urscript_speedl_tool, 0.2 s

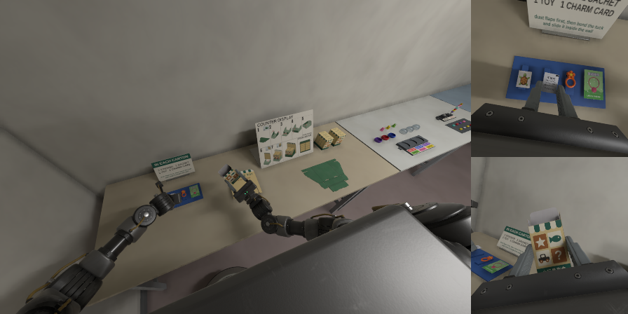R -17 650 439, -67 -25 70, 71 -48 51, 60. L -335 773 383, -19 83 53, 96 4 29, 29. Base. Camera 1635, 0 75 66, 100 0 0

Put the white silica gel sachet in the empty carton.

speedl(in_tool([0.000, 0.000, 0.000, 0.00, 0.00, 0.00]), a=5) # right
rq_move(121) # right
speedl(in_tool([0.039, 0.106, -0.130, -0.04, 0.21, 1.36]), a=5) # left
rq_move(191) # left
set_base([0.000, 0.000, 0.00])
